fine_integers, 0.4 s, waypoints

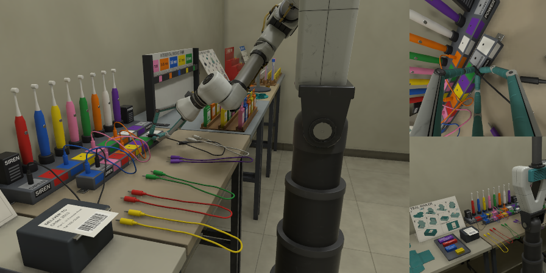R 529 -335 44, 78 -1 -63, -63 1 -78, 11, tips 0 -14 198, 10 6 198, -9 5 198. Base. Camera 45 644 391, 28 -91 -31, -96 -29 -1
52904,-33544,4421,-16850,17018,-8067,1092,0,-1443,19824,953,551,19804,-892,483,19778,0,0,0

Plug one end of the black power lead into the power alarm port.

52515,-33706,8676,-17494,17680,-7340,0,0,-487,19556,-154,-80,19374,132,-130,19360,-5,-8,-1
